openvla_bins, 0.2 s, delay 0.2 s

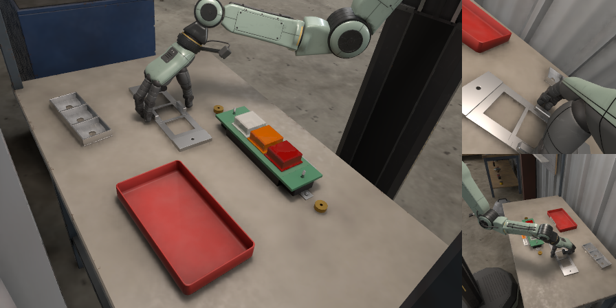R -167 -122 994, -11 75 65, -82 31 -49, 107, tips 19 -7 149, 31 119 150, 9 119 150, -13 49 77. Base. Camera 597, 10 -75 -65

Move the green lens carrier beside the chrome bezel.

130 116 117 128 128 128 238 128 128 128 128 128 128 128 128 128 128 128 129 128 128 128
